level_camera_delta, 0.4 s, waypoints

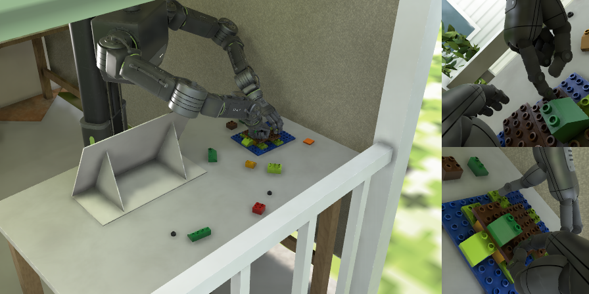R 123 1032 1612, -6 99 -8, 57 10 81, 0, tips 28 65 79, 24 91 103, 5 34 54, -8 32 50, -18 31 46. L 166 1033 1714, 11 99 -13, -65 17 74, 81, tips 12 22 97, 18 -101 97, 3 -102 98, -11 -102 95, -24 -98 78. Base. Camera 1077, 0 55 84, 100 0 0

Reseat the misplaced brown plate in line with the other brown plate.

R495512500495498503500t500500500i504489503m500500500r500500501l500500500 L509503492518506516500t501500499i500500500m500500500r500499500l500500500 B500500500
